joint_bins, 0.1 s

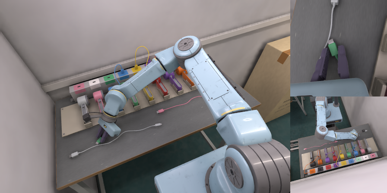R joints 13 80 66 107 -59 31 124, 437 362 17, -28 64 -72, 92 39 -1, 20. Torso joints 527. Base. Camera 18 260 640, 65 -19 -73, -36 -93 -8

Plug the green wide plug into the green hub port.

134 140 135 126 132 131 115 71 128 128 128 128
